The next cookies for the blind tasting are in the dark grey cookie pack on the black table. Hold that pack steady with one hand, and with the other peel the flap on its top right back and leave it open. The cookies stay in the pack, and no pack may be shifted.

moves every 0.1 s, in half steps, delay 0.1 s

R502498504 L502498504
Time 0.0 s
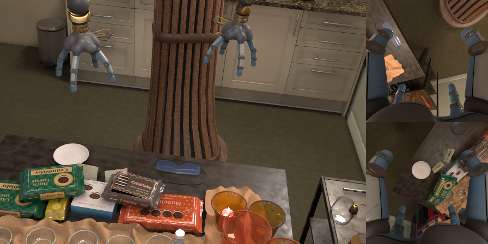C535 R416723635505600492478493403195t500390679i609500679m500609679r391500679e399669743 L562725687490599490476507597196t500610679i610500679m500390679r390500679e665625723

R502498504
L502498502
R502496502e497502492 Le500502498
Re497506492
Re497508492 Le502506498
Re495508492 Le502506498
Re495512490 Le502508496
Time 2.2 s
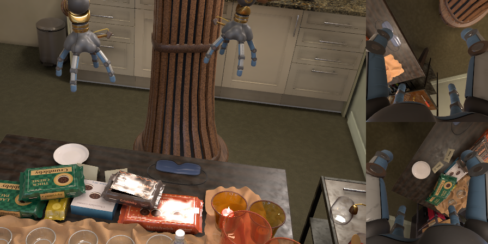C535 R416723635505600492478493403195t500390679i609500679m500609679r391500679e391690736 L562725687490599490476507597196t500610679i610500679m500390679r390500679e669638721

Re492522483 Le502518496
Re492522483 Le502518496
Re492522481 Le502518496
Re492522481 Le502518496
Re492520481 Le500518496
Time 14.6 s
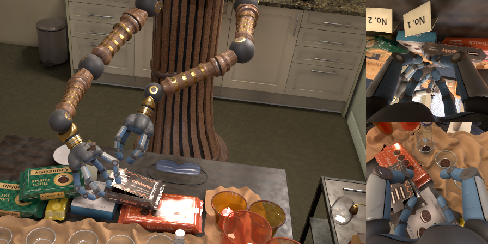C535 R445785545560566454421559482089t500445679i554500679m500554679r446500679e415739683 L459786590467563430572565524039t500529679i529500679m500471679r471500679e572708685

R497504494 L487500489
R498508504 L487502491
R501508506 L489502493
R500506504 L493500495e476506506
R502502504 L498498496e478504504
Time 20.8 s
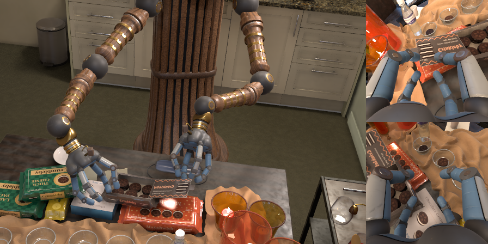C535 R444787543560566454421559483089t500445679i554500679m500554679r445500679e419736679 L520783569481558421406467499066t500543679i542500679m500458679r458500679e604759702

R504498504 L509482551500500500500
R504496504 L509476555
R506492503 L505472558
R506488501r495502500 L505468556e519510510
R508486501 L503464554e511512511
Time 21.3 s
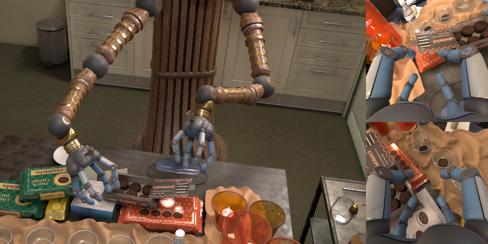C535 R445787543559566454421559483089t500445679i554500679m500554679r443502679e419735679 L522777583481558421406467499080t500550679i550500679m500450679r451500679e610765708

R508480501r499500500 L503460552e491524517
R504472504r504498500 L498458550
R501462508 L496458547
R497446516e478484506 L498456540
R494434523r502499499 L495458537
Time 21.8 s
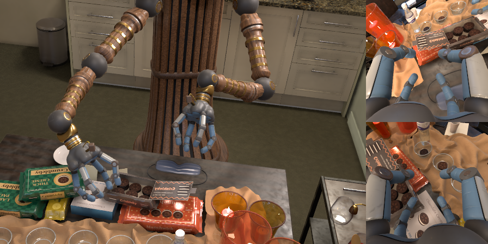C535 R446780543559566454421559483089t500445679i554500679m500554679r444501679e415734681 L522766596481558421406467499081t500550679i550500679m500450679r451500679e610769711

R487432535 L495460533
R486436543500500500500 L495466529
R484446548 L498470522
R484456548 L499474516e501486490
R487470539 L499482510
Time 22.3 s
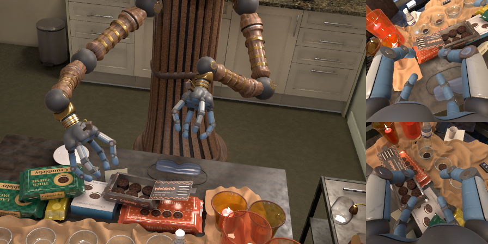C535 R441764552558566453421558483089t500445679i554500679m500554679r445500678e403736690 L520757603481558421406467499081t500550679i550500679m500450679r451500679e609767709

R492482527 L501488506
R499492514
hold
R502496502 L502498504
hold
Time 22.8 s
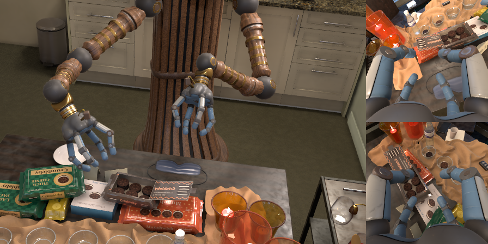C535 R440761557559566453421559483089t500445679i554500679m500554679r445500678e400737692 L520755604481558421406467499081t500550679i550500679m500450679r451500679e610767709

hold
hold
hold
hold
hold
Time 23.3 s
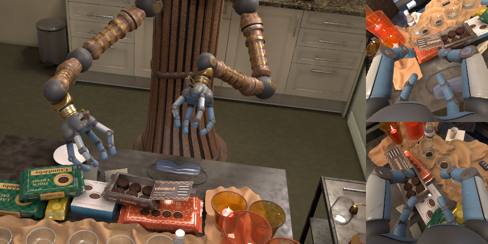C535 R440761557559566453421559483089t500445679i554500679m500554679r445500678e401736692 L520755604481558421406467499081t500550679i550500679m500450679r451500679e609767709

hold
hold
hold
hold
hold
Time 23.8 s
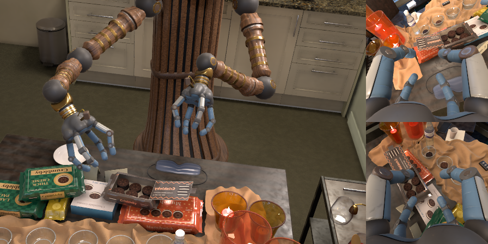C535 R440761557559566453421559483089t500445679i554500679m500554679r445500678e401736692 L520755604481558421406467499081t500550679i550500679m500450679r451500679e609767709

done
